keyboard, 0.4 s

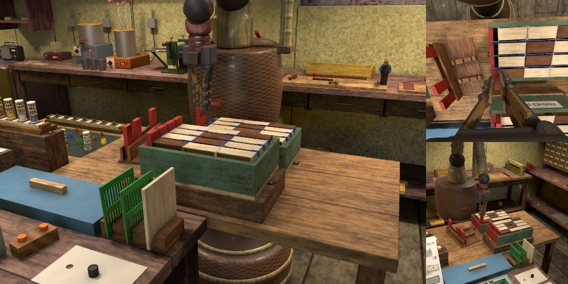R -41 300 1141, 0 100 1, 91 0 -41, 13. Base. Camera 1211, -1 35 94, 100 2 0

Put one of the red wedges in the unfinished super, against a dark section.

> f42 x5
